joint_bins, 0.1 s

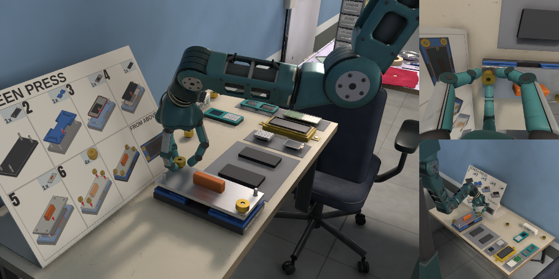R joints 1 13 81 -30 -68 -129, 501 -59 904, -1 0 -100, -67 74 1, 31, tips 0 -24 152, 20 12 152, -21 12 152. Torso joints 839. Base. Camera 312 689 1392, 14 -86 -49, -98 -18 3

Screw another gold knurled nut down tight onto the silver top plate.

133 125 132 153 136 86 54 128 128 128 128 128 128 128 128 128 128 128 128 128
